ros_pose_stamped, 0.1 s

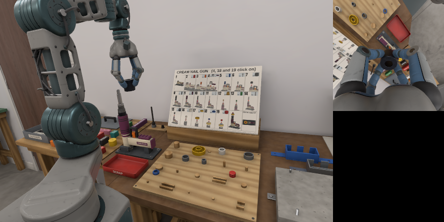R 498 70 329, 0 0 -100, 7 100 0, 38, tips 0 -28 157, 29 0 157, 0 29 157, -29 0 157. Base. Camera -156 -351 446, 88 37 -31, 35 -93 -11
pose: {position: {x: 0.4977, y: 0.0697, z: 0.3294}, orientation: {x: -0.034, y: -0.999, z: 0.000, w: 0.002}}
gripper: {position: 0.0381}
thumb: {thumb_x: 0.0000, thumb_y: -0.0278, thumb_z: 0.1574}
index: {index_x: 0.0286, index_y: 0.0000, index_z: 0.1573}
middle: {middle_x: 0.0000, middle_y: 0.0294, middle_z: 0.1575}
ring: {ring_x: -0.0289, ring_y: 0.0000, ring_z: 0.1571}
base: {forward: 0.0000, left: 0.0000, turn_left: 0.000}

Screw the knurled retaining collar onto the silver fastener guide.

pose: {position: {x: 0.5194, y: 0.1137, z: 0.3505}, orientation: {x: -0.017, y: -1.000, z: 0.000, w: -0.003}}
gripper: {position: 0.0236}
thumb: {thumb_x: 0.0000, thumb_y: -0.0191, thumb_z: 0.1539}
index: {index_x: 0.0183, index_y: 0.0000, index_z: 0.1536}
middle: {middle_x: 0.0000, middle_y: 0.0170, middle_z: 0.1530}
ring: {ring_x: -0.0178, ring_y: 0.0000, ring_z: 0.1529}
